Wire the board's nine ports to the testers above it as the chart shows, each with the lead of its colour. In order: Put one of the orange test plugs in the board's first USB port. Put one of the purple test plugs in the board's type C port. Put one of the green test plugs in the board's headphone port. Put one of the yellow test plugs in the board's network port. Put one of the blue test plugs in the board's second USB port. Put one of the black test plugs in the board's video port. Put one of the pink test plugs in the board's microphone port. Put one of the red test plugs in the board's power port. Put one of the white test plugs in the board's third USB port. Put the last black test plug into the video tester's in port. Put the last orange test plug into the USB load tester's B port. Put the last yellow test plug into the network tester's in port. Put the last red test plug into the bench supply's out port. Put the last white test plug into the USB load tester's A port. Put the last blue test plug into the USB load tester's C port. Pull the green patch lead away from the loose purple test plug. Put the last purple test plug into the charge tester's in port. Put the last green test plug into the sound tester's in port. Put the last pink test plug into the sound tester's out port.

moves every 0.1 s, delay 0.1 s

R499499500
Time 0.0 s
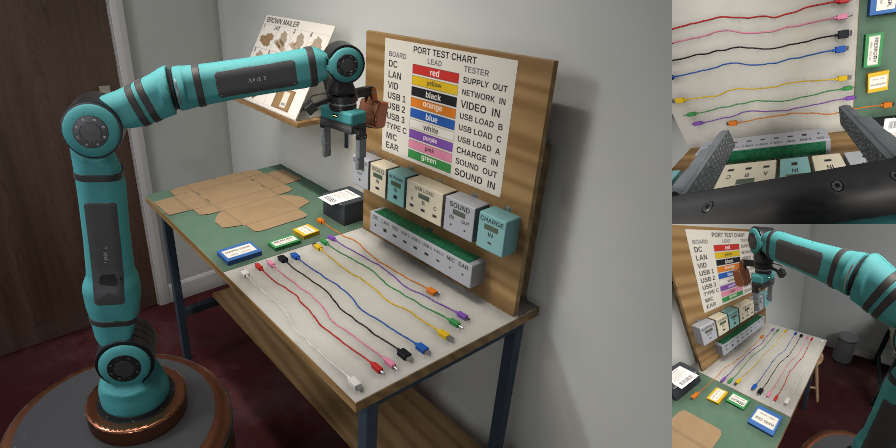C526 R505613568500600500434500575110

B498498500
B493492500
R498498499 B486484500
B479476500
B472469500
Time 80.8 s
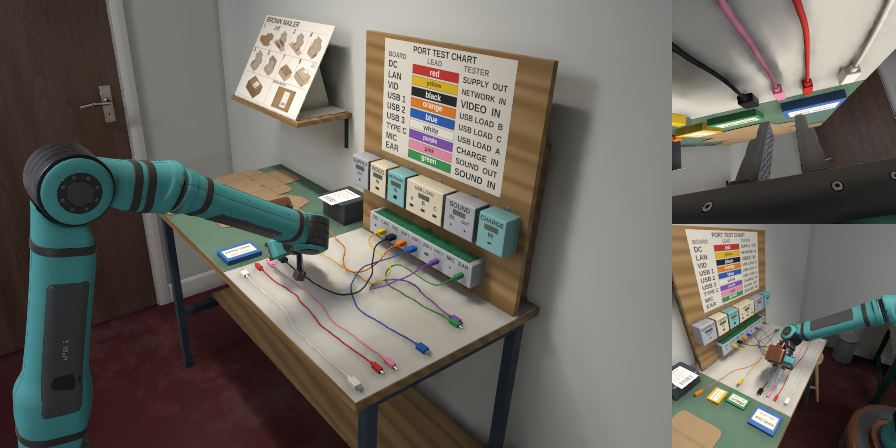C526 R458683580452558566419499442024

R495519506
R497513503
hold
hold
hold
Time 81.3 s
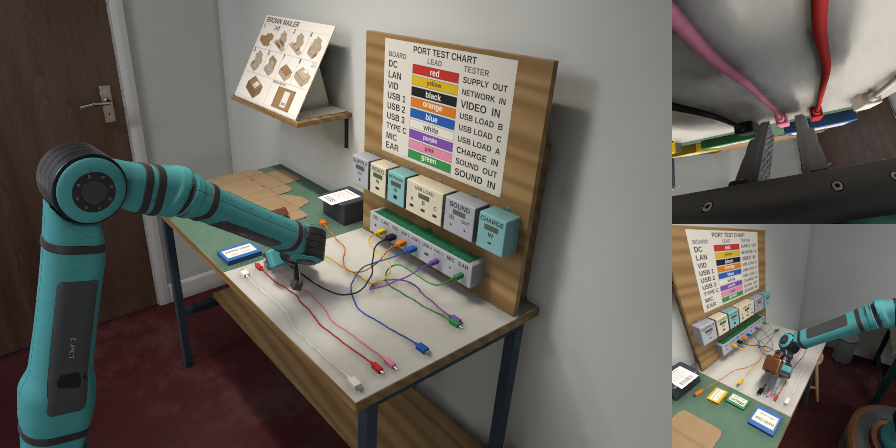C526 R456691583452558566419499441024

R499499499501500499476
hold
hold
R500499500500500500500
hold
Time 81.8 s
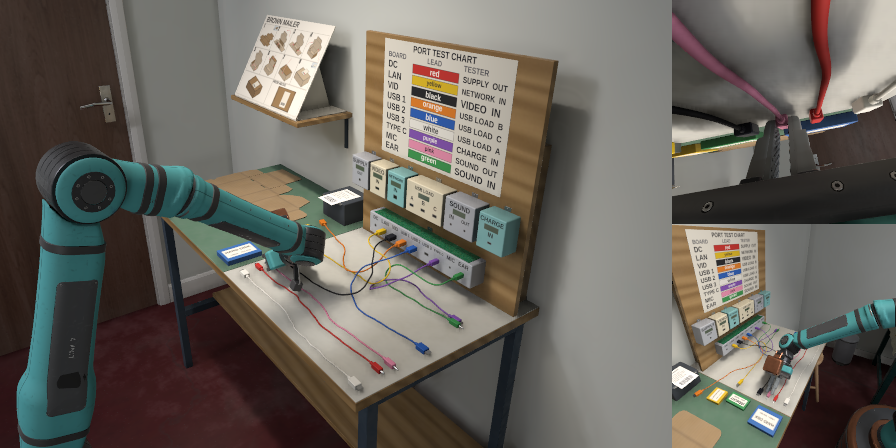C526 R456691583452558566419500441011

hold
hold
R501491498500504500500
R503482497500508500500
R509472494500513500500
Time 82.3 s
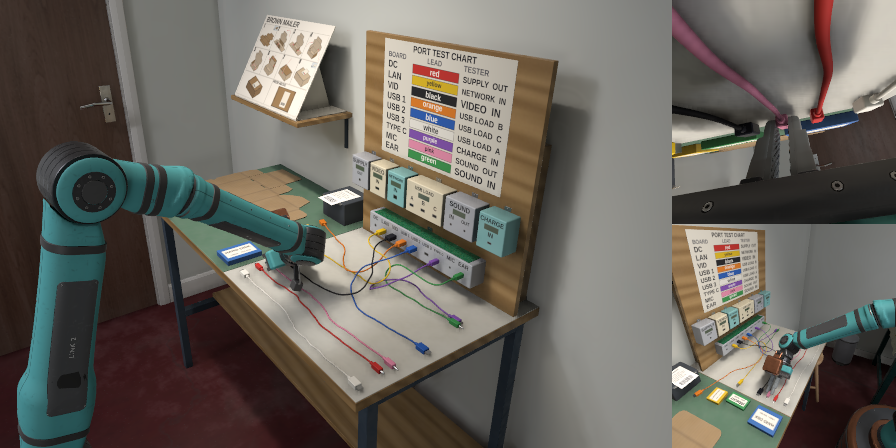C526 R456691583453558566419500442011

R516467491500518500500
R529467485500521499500
R541470479500524499500
R552475474500525499500
R558480471500525500500
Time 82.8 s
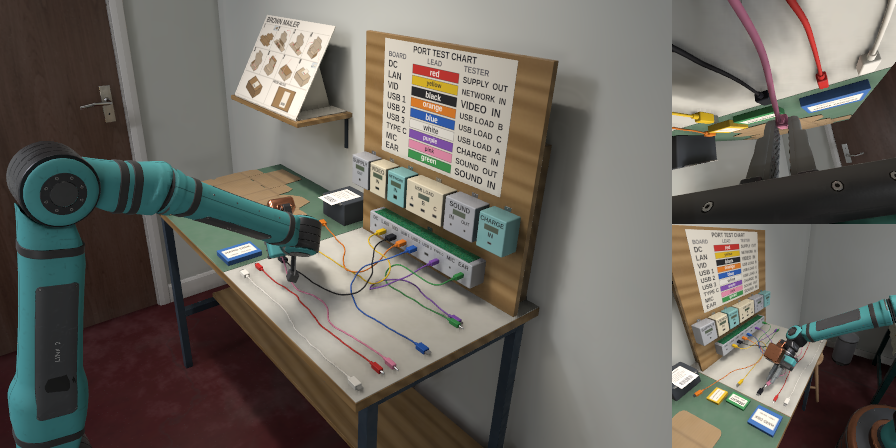C526 R466679578472558576406500465011

R562482469500525500500
R563484467500525499500
R563485467500525499500
R563485467500525499500
R564486468500525499500
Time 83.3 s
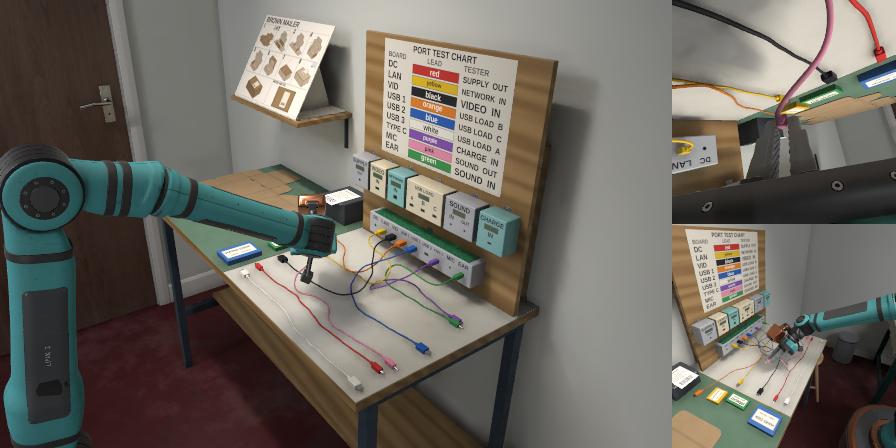C526 R488673568495558581400499495011

R565487468500526499500
R565489468500526499500
R565491467500526499500
R565492467500526499500
R565494467499525499500
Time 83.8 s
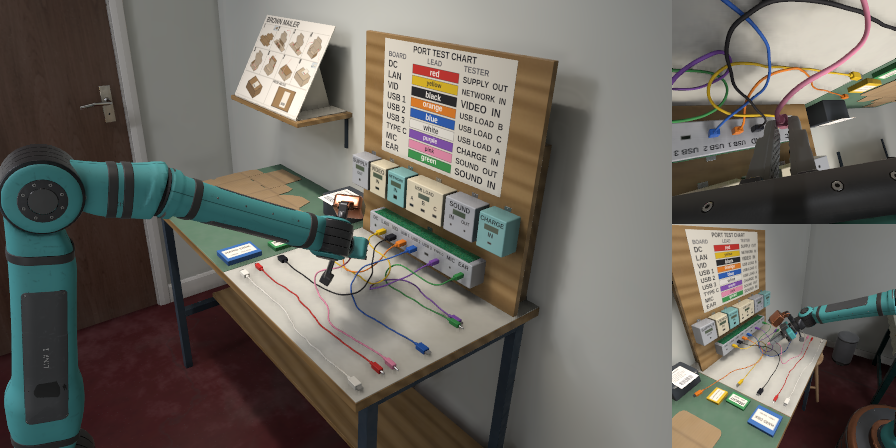C526 R514668556523558578404500528011

R565494467499526500500
R565494468500526499500
R564495471500526499500
R563497476500526499500
R557499485500524499500
